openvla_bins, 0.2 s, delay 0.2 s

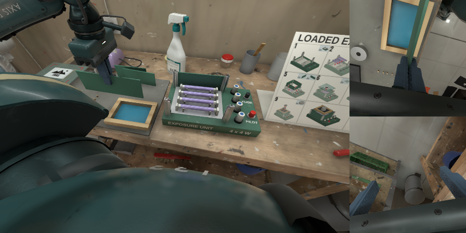R 449 234 153, 1 64 77, -42 -69 59, 110. L -194 -110 411, -4 63 77, -18 76 -63, 3. Base. Head 36 50. Camera 430, 0 -64 -77

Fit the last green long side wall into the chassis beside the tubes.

128 128 128 128 128 128 255 161 128 122 128 126 129 1 128 128 128 128 128
